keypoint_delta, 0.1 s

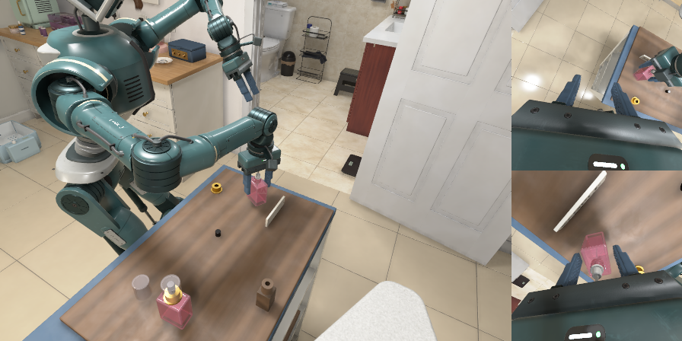R 35 572 689, 0 100 0, -85 0 -53, 58. L 8 396 933, 48 85 -19, -31 -4 -95, 57. Base. Camera 637, 3 60 80, 100 -5 0

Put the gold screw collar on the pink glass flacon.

R500491500499500502501500498 L500500500 B500500500
